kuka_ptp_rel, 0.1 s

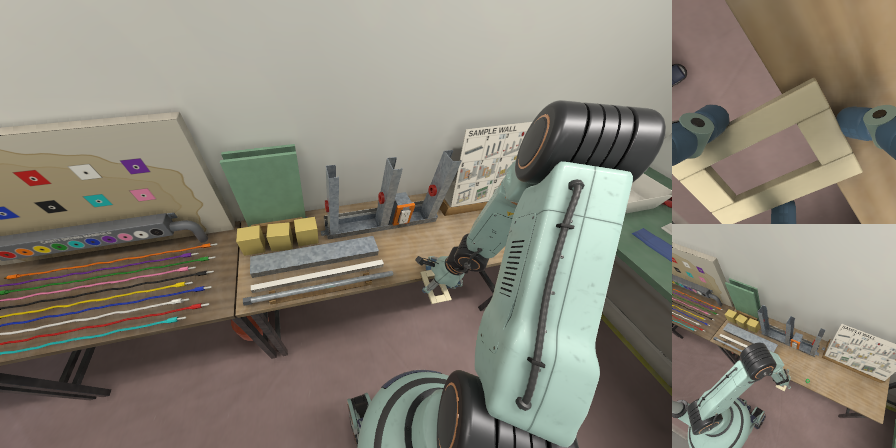R joints 34 42 127 102 9 -76, 342 -214 6, 18 0 -98, 49 -87 9, 76, tips 0 -47 147, 39 23 146, -41 23 146. Torso joints 311. Base. Head -12 50. Camera 44 194 759, 63 -13 -77, -21 -98 0

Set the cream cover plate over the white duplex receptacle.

PTP_REL {A1 -0.32, A2 -2.10, A3 0.28, A4 -10.38, A5 -0.09, A6 10.81}
GRIP(61.5)
